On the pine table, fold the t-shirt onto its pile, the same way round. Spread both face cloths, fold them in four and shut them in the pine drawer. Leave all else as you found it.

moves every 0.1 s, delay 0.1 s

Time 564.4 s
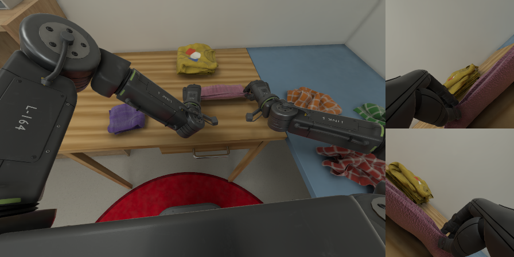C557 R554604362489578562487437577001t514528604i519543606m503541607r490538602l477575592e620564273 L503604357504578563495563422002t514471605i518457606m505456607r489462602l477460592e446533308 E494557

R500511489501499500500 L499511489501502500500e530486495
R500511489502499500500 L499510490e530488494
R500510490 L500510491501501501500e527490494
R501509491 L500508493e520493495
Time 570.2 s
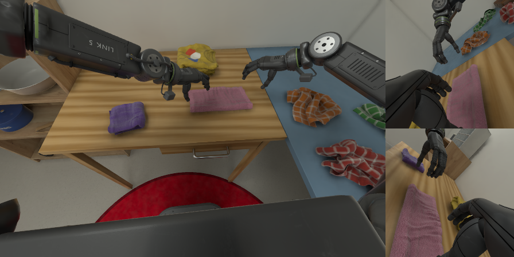C557 R556589363476597510411474537065t512500605i518578605m504578605r489579602l477579590e617556282 L504590347522597513414526456065t513500604i518422605m503422605r490421602l476421590e422513297 E494557

R490501514499483494500 L508501505498514505500
R487501514499483494500 L508501505498514505500
R485502514499483494500 L509502505498514505500
R483503514499483494500e467495534 L509503505498514505500
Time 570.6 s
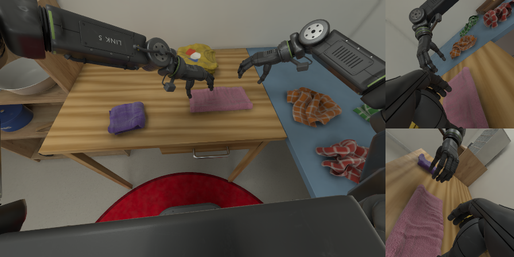C557 R553590368481598504404481519065t512500605i518578605m504578605r489579602l477579590e609557293 L507590349518598507407519470065t513500604i518422605m503422605r490421602l476421590e424518300 E494557

R482504514500483494500e465492534 L509504505499513505500
R482504513500484495500e466488530 L509505504499512504500
R484504511500486495500e468487526 L508504503500510504500
R487503508500489496500e473488520 L506504502500508503500
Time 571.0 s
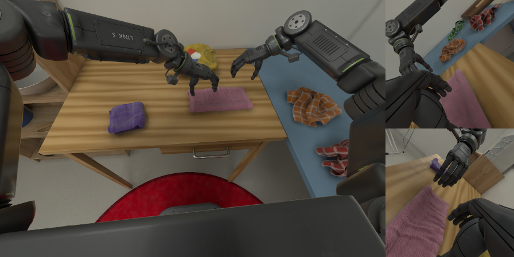C557 R548591372486599500401486500065t512500605i518578605m504578605r489579602l477579590e599555303 L510591351513599503402513483065t513500604i518422605m503422605r490421602l476421590e428523303 E494557

R490502506501492497500e478489515 L505503502500506502500e508510504
R493501504 L503502501500504501500e505509504
hold
R498500500500499500500
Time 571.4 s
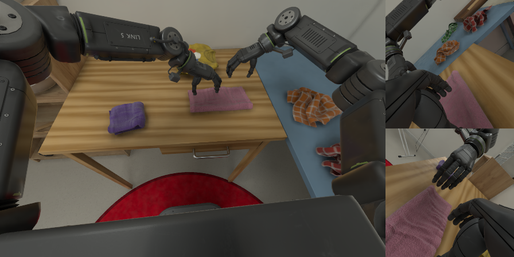C557 R545592375489599499401489491065t512500605i518578605m504578605r489579602l477579590e592552308 L511592352511599502401511490065t513500604i518422605m503422605r490421602l476421590e432526304 E494557

hold
hold
hold
R497502498500500499500 L501501499501500501500
R494503498500500498500 L503502498502500502500
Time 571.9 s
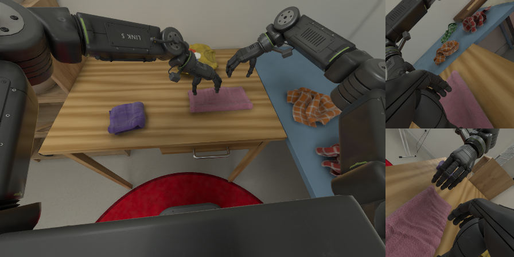C557 R545592375489599499401489491065t512500605i518578605m504578605r489579602l477579590e591551309 L512592352511599502401511491065t513500604i518422605m503422605r490421602l476421590e432527305 E494557

R491504499501500497500e495494503 L506504497503500503500
R488505499501500496500e493491505 L508506496504500504500
R485507500501500495500 L511508496505500505500
R482509499500500495500 L514509496505499506500
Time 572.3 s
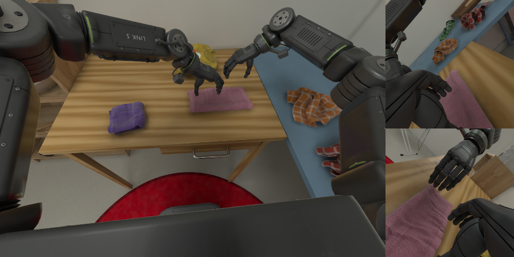C557 R543593375492600500401492491065t512500605i518578605m504578605r489579602l477579590e590550309 L513593352508600504401508491065t513500604i518422605m503422605r490421602l476421590e434525305 E494557

R481511499500500495500 L515510497504499505500
R482511499 L515511498504500504500
R483512498 L515511499
R483513498 L514513499
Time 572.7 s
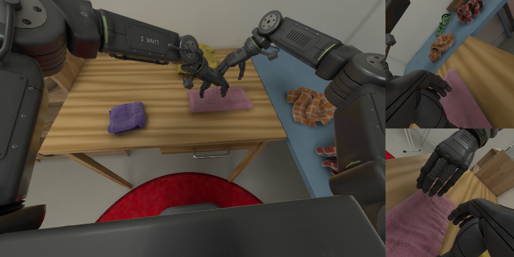C557 R537596375498600499400498491065t512500605i518578605m504578605r489579602l477579590e587550311 L518596351501600510400502491065t513500604i518422605m503422605r490421602l476421590e441523305 E494557

R484514497 L514514500
R484515497 L514514500
R485515497 L514515500
R486515496 L513515500e510518505
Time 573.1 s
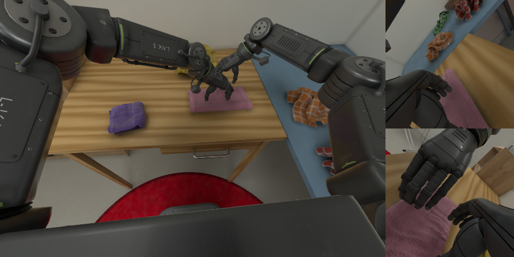C557 R532601374498600499400498491065t512500605i518578605m504578605r489579602l477579590e585552312 L523601352501599510400502491065t513500604i518422605m503422605r490421602l476421590e446525306 E494557

R487514496 L512515500e507519504
R489513496 L510513500e506518504
R491510497 L507511500e505515503
R494508498 L505508500e504511502
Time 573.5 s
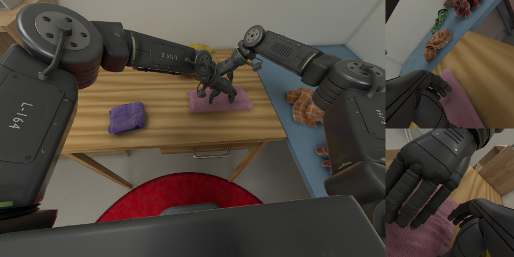C557 R528606374498600499400498491065t512500605i518578605m504578605r489579602l477579590e583554312 L527605352501599510400502491065t513500604i518422605m503422605r490421602l476421590e449531307 E494557

Le503508502
R498503498
L500501499
hold
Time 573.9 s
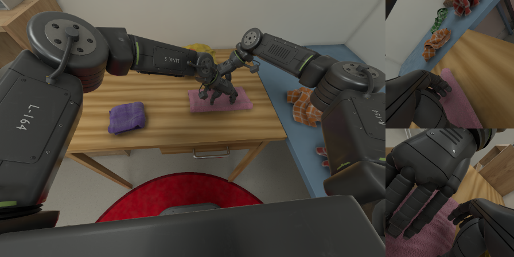C557 R527607373498600500400498491065t512500605i518578605m504578605r489579602l477579590e583555313 L528607352501599511400502491065t513500604i518422605m503422605r490421602l476421590e450533308 E494557

hold
R500503499 L499503499
R500505499 L499506499e500508502
R499509500 L499510499500499500500e499511502
R499511500501500499500 L500512499e499513502
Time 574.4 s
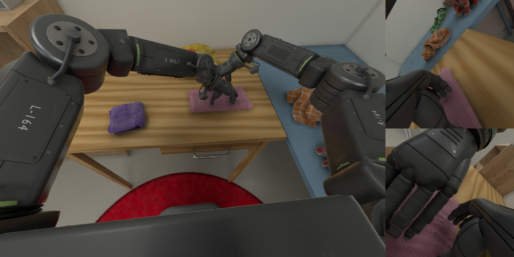C557 R527608373498600499400498491065t512500605i518578605m504578605r489579602l477579590e583555313 L529608352501599511400502491065t513500604i518422605m503422605r490421602l476421590e450534308 E494557

R499511499 L500511499e498514502
R500509499 L500510499499500500500
R500506499
R499504499
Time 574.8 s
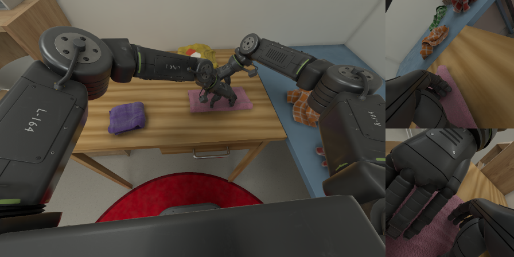C557 R527611374499600500400499491065t512500605i518578605m504578605r489579602l477579590e582557313 L529611352501599510401502490065t513500604i518422605m503422605r490421602l476421590e450538308 E494557

hold
L499501499
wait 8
L499501499
R500502499 L499502499
R500503499 L499504499
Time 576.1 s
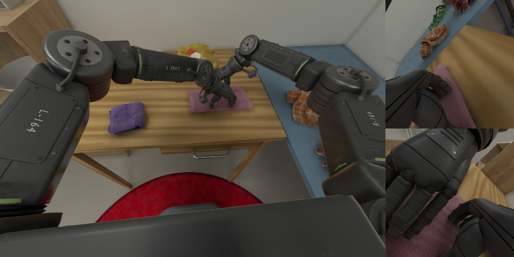C557 R527612374499600500400499491065t512500605i518578605m504578605r489579602l477579590e582557313 L529612352501600509400502490065t513500604i518422605m503422605r490421602l476421590e450540309 E494557

R499504499 L499505499
R499504499 L500505499
L500505499
R499503499 L499505499
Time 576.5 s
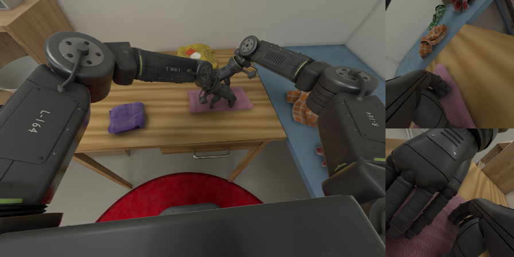C557 R527613374499600500400499491065t512500605i518578605m504578605r489579602l477579590e582558313 L529613353501600510400502490065t513500604i517422605m503422605r490421602l476421590e450540309 E494557

R499503499m499500500 Lt500499500
Rt500501500 L499504499
R499503499 Lm500499501
Ri500501501
hold
R500503499t501502500 Lt500499501m500499500
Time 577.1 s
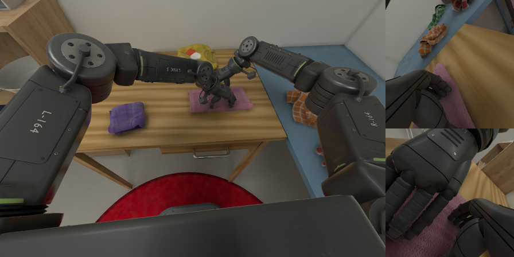C557 R527613374499600500400499491065t512500604i518578606m503578605r489579602l477579590e581558313 L529613353501600510400502490065t512500604i517422605m503422606r490421602l476421590e450541309 E494557

Ri500501500m500501501
hold
Ri500501499
Rt501505500m500497500r500498500l500498501 Lt500498500i501503500m500502500r500502500l501508502
Rt500507501i500497500m500495500r500496500l500496502 Lt500497500i500505500m500505500r500504500l501510502
Rt500507500i500495500 Ll500510501
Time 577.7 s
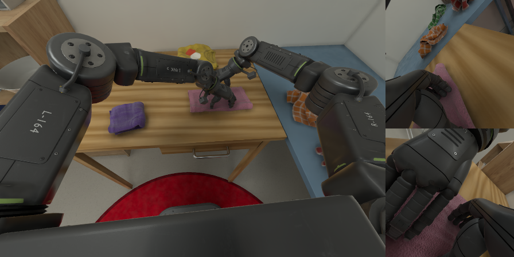C557 R527613374498600500400499491065t512500604i517578605m503578606r489579602l477579590e581558313 L529613353500600510400501490065t512500605i517422605m503422605r490421602l477422590e450541309 E494557

Rt500506500i500495500m500495500r500496500l500496501 Lt501496500i500505500m500505500r500504500l500506500
R499504499i500496500m500495500r500496500l500494500 Lt501496500i500505500m500505500r500504500l500505500
Rt500506500i500495500m500495500r500495500 Lt501496500i500505500m500505500r500504500l500506500
Ri500495500m500495500r500495500l500496500 Lt501495500i500506500m500505500r500505500l500506500
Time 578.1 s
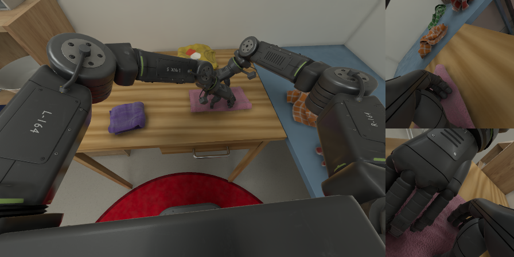C557 R527613374499600500400499491056t512505604i517574605m503574605r489574602l477573592e582558313 L529613353501600510400501490059t512498604i517426605m503428605r490426602l477433591e450541309 E494557

R500503499t500506500i500495500m500495500r500495500l500495500 Lt501495500i500506500m500505500r500505500l500505500
Ri500495500m500495500r500495500l500494500 Lt501494500m500505500r500505500l500505500
Rt501506500i500495500m500495500r500495500 Lt501494500i500505500m500505500r500505500l500505500
R500504500t501506500i500495500m500495500r500495500l500495500 L499504499t501494500i501505500m500505500r500505500l500505500
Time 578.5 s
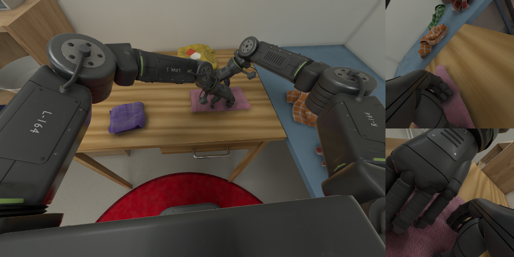C557 R527613374499600500400499491050t512508604i517570605m503570605r489568602l477567592e582558313 L529613353501600510400502490052t512496604i517431605m503432605r490431602l477439592e450541309 E494557

Ri500495500m500495500r500495500l500494500 Lt501494500i501505500m500505500r500505500l500505500
Rt500505500i500495500m500495500r500495500 Lt501494500i500505500m500505500r500505500l500505500
Rt500505500i500495500m500495500r500494500l500495500 Lt501493500i500505500m500505500r500506500l500505500
Ri500495500m500495500r500494500l500495500 Lt501493500m500505500r500506500l500505500
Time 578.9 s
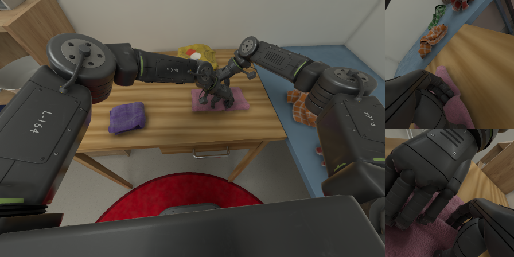C557 R527613374499600500400499491041t513511604i517566605m503565605r489562602l477560592e581558313 L529614353501600510400502490044t512493604i518435605m503437605r490437602l477445592e450541309 E494557

Rt500505500i500495500m500495500r500494500l500495500 Lt501493500i500505500m500506500r500506500l500505500
Rt500505500i500495500m500495500r500494500l500495500 Lr500506500l500505500
Rt500505500i500495500m500495500r500494500l500495500 Lt501494500i500505500m500506499r500506500l500505500
Rt500505500i500495500m500495500r500494500l500495500 Lt501494500i500505500m500506499r500506500l500505500
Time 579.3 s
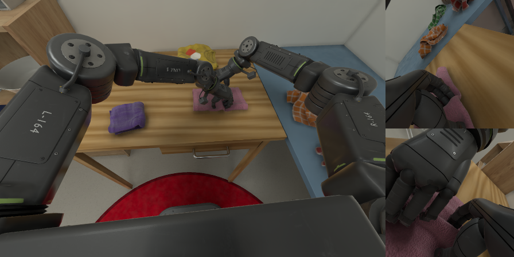C557 R527613374499600500400499491032t513515604i517560605m503559605r489555603l476554592e581558313 L529613353501600510400502490035t512488604i517439605m503443606r490445603l477452592e450541309 E494557

R499503499t500505500i500494500m500495500r500494500l501495500 Lt501493500i500505500m500506500r500506500l500505500
Rt500506500i500494500m500495500r500494500l501495500 Lt501493500i500505500m500505500r500506499l500505500
R500504499t500506500i500494500m500495500r500494499l500495500 Lt501493500i500505500m500505500r500506499
Rt500506500i500493500m500495500r500494499l500495500 Lt501492500i500506500m500506500r500506499
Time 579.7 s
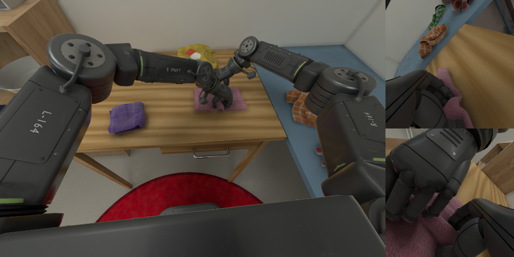C557 R527613374499600500400499491023t513518604i517555606m503553605r489548603l477548592e581558313 L529613353501600510400502490027t511486604i517443605m503448606r490452603l476458592e450541309 E494557

Rt500506500i500493499m500495500r500494500l500495500 Lt501492500i501506500m500506500r500505500
Rt500507500i500492499m500495500r500495500l500495500 Lt501491500i501506500m500506500r500505500
Rt500507500i500492499m500495500r500496500 Lt501496499i500507499m500507499r500506500
Rt500504500m500495500 Lt502497499i500507499m500507499
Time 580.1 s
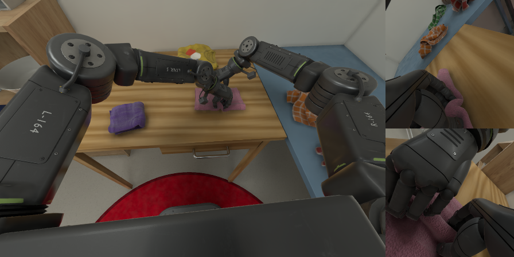C557 R527613374499600500400499491014t513522605i517550606m503548605r489541603l476542592e581558313 L529613353501600510400502490019t511482605i518449606m503453606r489457603l476460592e450541309 E494557

R500504500t500503499i500492499m500494500 Li500507500m500508499
Ri500497499m500493499 Li500506500m500503499
Rt500510498i500495498m500497498 Li500507499
Rt501520495i499491496m500496497 Lt502492500i500504499m501504499
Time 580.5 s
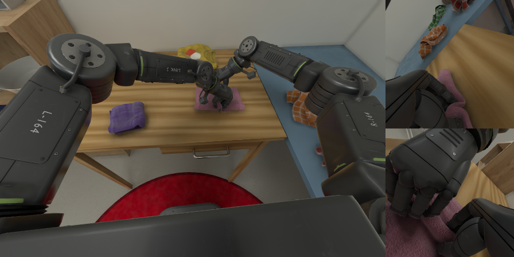C557 R527613374498600500400499491011t513521605i518546607m503545607r489539602l476540592e581558314 L529613353501600510400502490015t511484605i517454606m503457607r489460603l476460592e450541309 E494557

Rt502529490i499487494m501494496 L498504500t502485498i500507498m501506498
Rt503531488i499486493m501492496 Lt503476494i499511495m501509496
R500503500 Lt504469490i498516493m501511494
L499505499
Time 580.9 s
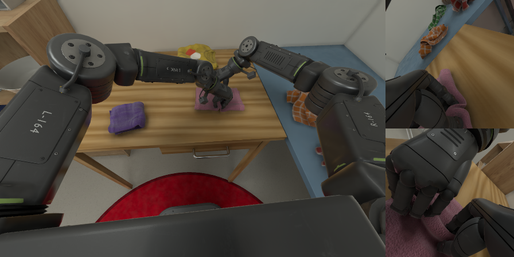C557 R527613374499600500400499491007t512524605i518543606m504544605r489539602l476540592e581558314 L529613353501600510400502491011t511481605i518457606m503458607r489460603l476460592e450541309 E494557

R500504500t504530489i501486494
Lt504471490
Lt504470490i496513494
Rt503530488m500491496
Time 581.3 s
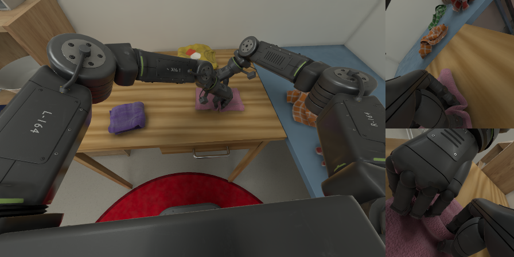C557 R527613374499600500400499491006t513525605i518543606m504544606r489539603l476540592e581558313 L529613353501600510400502490008t511480605i520460605m504458607r489460603l476460592e450541309 E494557

Rt503531488i497485493 L499504499
Lt504470490i496513494
hold
L499505499
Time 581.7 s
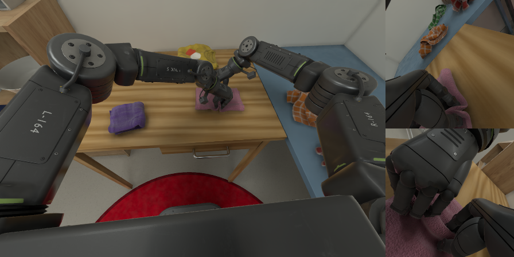C557 R527613374499600500400499491006t513525605i519544606m503544606r489539603l476540592e581558313 L529613353501600510400502490008t511480605i519460605m504458607r489460603l476460592e450541309 E494557

Rm501490496
Lt504469489
L499504499
R500504500
L499505499
hold
hold
L499504499
R500503500
L499505499
R500504500
hold
L499504499
hold
hold
L499505499
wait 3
R500502500 L499503499
R500500500 L499501499500500500500
R500497500 L499498499e496501500
R500494499 L499495498e497500501
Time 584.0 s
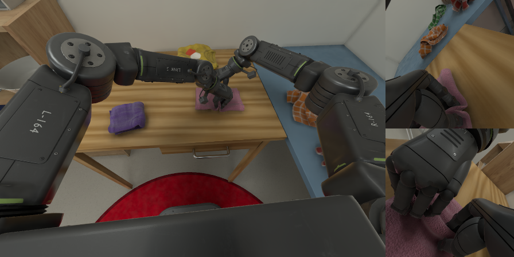C557 R527613374499600500400499491006t513526605i518545606m503544607r489539603l476540592e581558313 L529613353501600510400502490008t511479605i519460605m503458607r489460603l476460592e450541309 E494557

R499490499 L499491498500500501500e496498500
R499487499500500499500 L499487497e496496500
R499485498 L499485497e496495500
R499485498 L499484497e496495500
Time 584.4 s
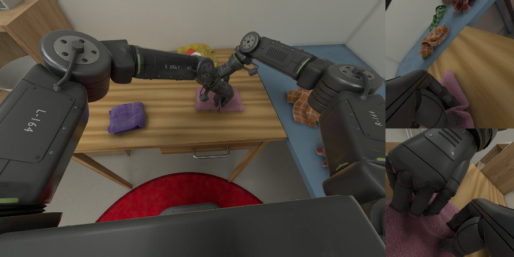C557 R527609374499600500400499491006t513526605i518545606m503544607r489539603l476540592e582557313 L529610352500600510400501491007t511479605i519460605m504458607r489460603l476460592e449540309 E494557

R500484499500500499500 L499484498e498493500
R500485499 L499485497e497492499
R500485498 L500485497e498492499
R500485497500500499500 L500485496
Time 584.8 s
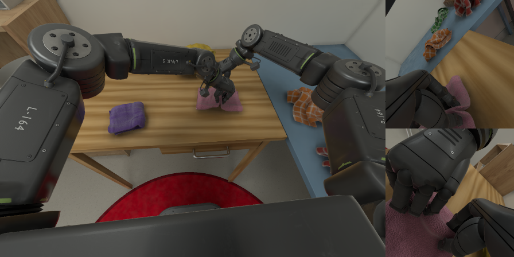C557 R527604374500600500400500490006t513526605i518545606m503544607r489539603l476540592e583554313 L529604352500600510400501490007t511479605i519460605m504458607r489460603l476460592e448537308 E494557

R501485496 L500485496
R501485496 L500485495500500499500
R501484495500500499500 L501485494
R501485495 L501485494
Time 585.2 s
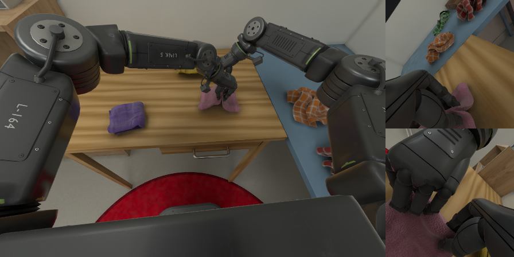C557 R527599373501600500400501491006t513526605i518545606m503544607r489539603l476540592e584551312 L529599351500600510400501491007t511479605i519460605m504458607r489460603l476460592e447534308 E494557

R502485494500500498500 L501485494500500499500
R502485494 L502486494500500498500
R502485494500500498500 L502486494
R502485494500500498500 L502486494500500498500
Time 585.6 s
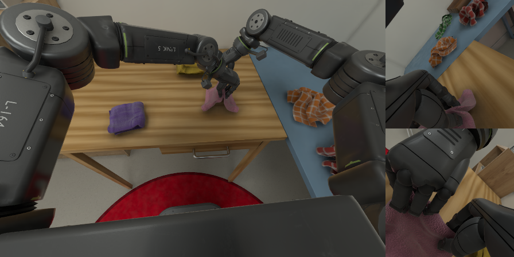C557 R528594371502600500400502491006t513526605i518545606m503544607r489539603l476540592e586549312 L530594350501599510400502491007t511479605i519460605m504458607r489460603l476460592e446531307 E494557

R502486494500500498500 L502486494500500498500
R503486494500500497500e502487498 L502486493500500497500
R503486494501500497500e502485499 L503486493501500496500
R503486493501500496500e502485499 L503487493501500496500
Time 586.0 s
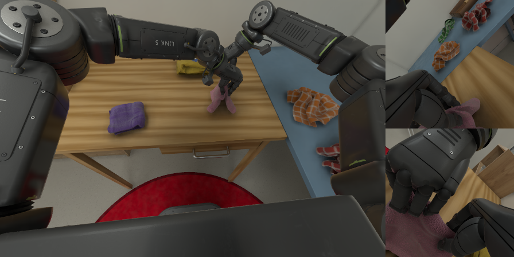C557 R529589370505600500401505490006t513526605i518545606m503544607r489539603l476540592e587546311 L531589348504599510401505491007t511479605i519460605m504458607r489460603l476460592e445528307 E494557

R503488494e502485498 L503488493i496514493
R503490494500500497500e501485498 L503490494500501497500
R503493495e500487499 L502492495
R502494496500500498500 L501494496500500498500
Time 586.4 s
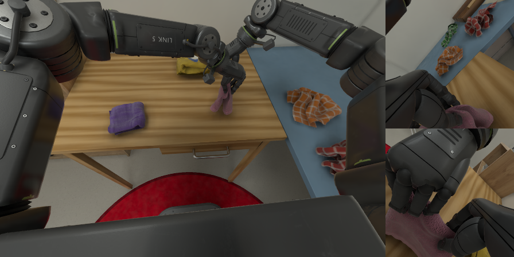C557 R531585368508600501401508491005t513526605i518545606m503544606r489539602l476540592e589542310 L533586347507599511401508491007t511478605i519459605m503458607r489460603l476460592e444526306 E494557

hold
R500498498
L499500498500500499500
hold
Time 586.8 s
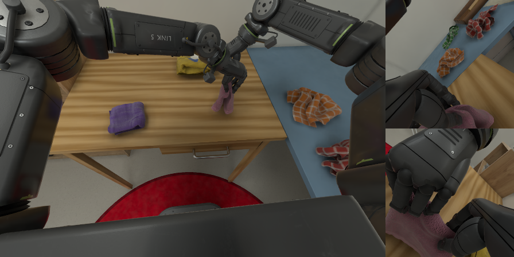C557 R531584367509600501401509491005t513526605i518545606m503544606r489539602l476540592e589539309 L533584346509599511401510491007t511478605i519459605m503458607r489460603l476460592e443525306 E494557

hold
hold
hold
hold
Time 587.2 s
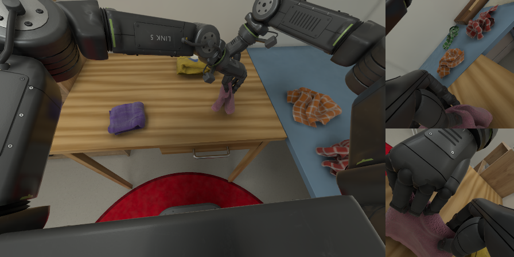C557 R531584367509600501401509491005t513526605i518545606m503544606r489539602l476540592e589539309 L533584346509599511401510491007t511478605i519459605m503458607r489460603l476460592e443526306 E494557

hold
hold
hold
hold
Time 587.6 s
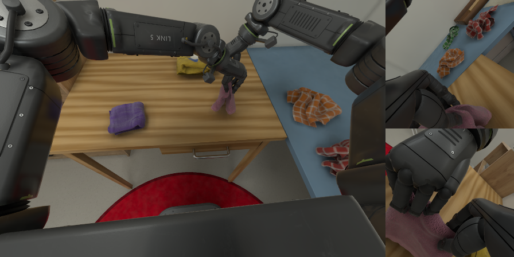C557 R531584367509600501401509491005t513526605i518545606m503544606r489539602l476540592e589539309 L533584346509599511401510491007t511478605i519459605m503458607r489460603l476460592e443526306 E494557

hold
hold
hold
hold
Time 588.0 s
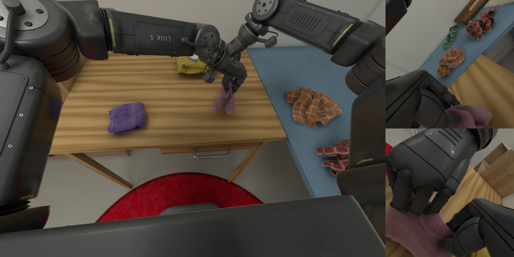C557 R531584367509600501401509491005t513526605i518545606m503544606r489539602l476540592e589539309 L533584346509599511401510491007t511478605i519459605m503458607r489460603l476460592e443526306 E494557

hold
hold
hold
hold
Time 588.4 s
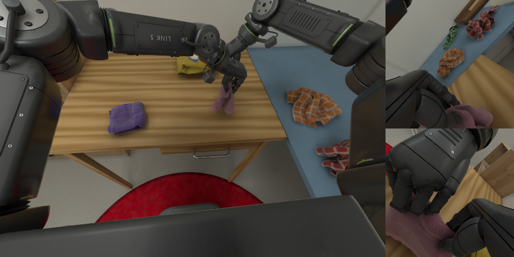C557 R531584367509600501401509491005t513526605i518545606m503544606r489539602l476540592e589539309 L533584346509599511401510491007t511478605i519459605m503458607r489460603l476460592e443526306 E494557

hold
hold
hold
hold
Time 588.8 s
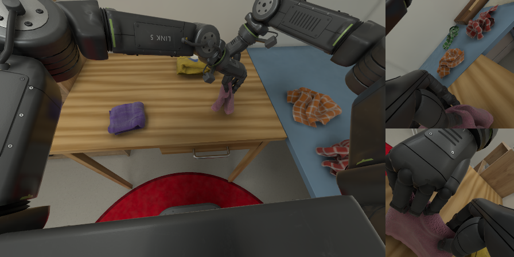C557 R531584367509600501401509491005t513526605i518545606m503544606r489539602l476540592e589539309 L533584346509599511401510491007t511478605i519459605m503458607r489460603l476460592e443526306 E494557

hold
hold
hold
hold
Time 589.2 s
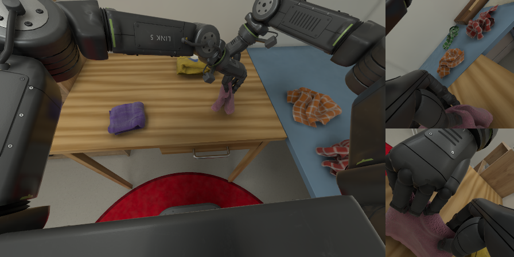C557 R531584367509600501401509491005t513526605i518545606m503544606r489539602l476540592e589539309 L533584346509599511401510491007t511478605i519459605m503458607r489460603l476460592e443526306 E494557

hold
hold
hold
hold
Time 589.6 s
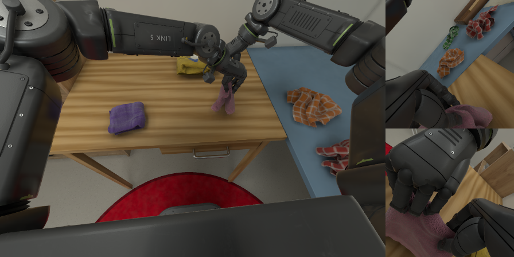C557 R531584367509600501401509491005t513526605i518545606m503544606r489539602l476540592e589539309 L533584346509599511401510491007t511478605i519459605m503458607r489460603l476460592e443526306 E494557

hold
R500500499500500498500 L500501498500500499500
R501500499500500496500 L501501498500500497500
R501500499501500494500 L502500498501500495500
R502500499501500493500e493487502 L503500499501501493500
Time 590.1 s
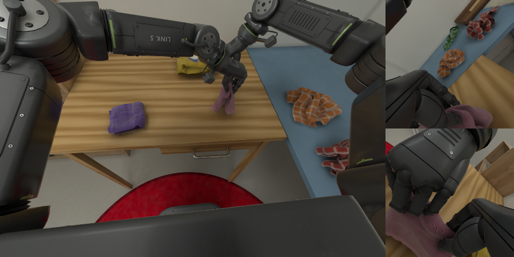C557 R532584367512599501401512491005t513526605i518545606m503544606r489539602l476540592e589539310 L533584346511599511401512491007t511478605i519459605m503458607r489460603l476460592e443526306 E494557

R502501498501500490500 L503500498501501490500
R502501498501500489500e489480502 L503501498501501489500
R501501498501500487500e485477503 L501501497501501487500
R500501498501501487500 L500502498502501487500
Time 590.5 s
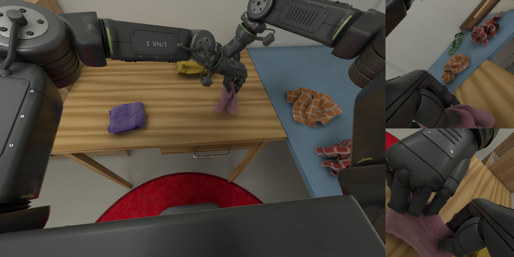C557 R533584367522598502403522491005t513526606i518545606m503543606r489539602l476540592e587535310 L535584346521597512403522493007t511477605i520458606m503457607r489460603l476460592e440530307 E494557

R499501497502500486500e484481503 L499502497502501487500
R499501497502500486500e482480503 L498502498502501487500
R497502497501500486500 L497503497501501487500
R496503498501500487500 L496503497501502486500
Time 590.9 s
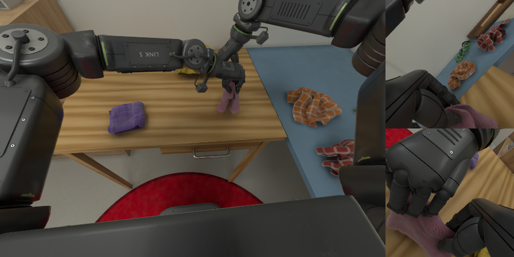C557 R533584367535594503407535491005t513526606i518545606m503543606r489539602l476540592e583528311 L536584345533593513406534494006t511476605i520458606m503457607r489460603l476460592e434537307 E494557

R493504497501500487500 L494505497501502486500
R492505497502500487500 L492506497501502487500
R491506497501500488500 L491506497501501488500
R491506497501500489500 L490506497501501489500t504473490
